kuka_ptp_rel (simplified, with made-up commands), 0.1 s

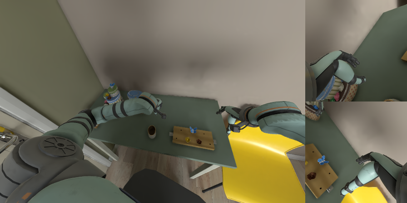R joints 74 62 -67 123 75 -77 80, 472 -114 174, 1 0 -100, 90 43 1, 81, tips 13 -11 103, 18 88 105, 3 89 106. L joints 35 48 -35 130 61 -116 101, 450 197 112, 5 4 -100, -100 -8 -6, 37, tips 12 -15 105, 20 -63 105, 5 -65 106. Torso joints 256. Base. Head 27 42. Camera 126 38 581, 59 34 -74, 45 -89 -5

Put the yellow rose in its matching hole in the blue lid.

L: PTP_REL {A1 1.00, A2 -3.96, A3 -2.49, A4 -0.62, A5 -0.35, A6 -3.87, A7 3.11}
L: GRIP(33.0)
L: SET_thumb({thumb_x 0.5, thumb_y -3.0, thumb_z -0.5})
L: SET_index({index_x -0.5, index_y 1.5, index_z 0.0})
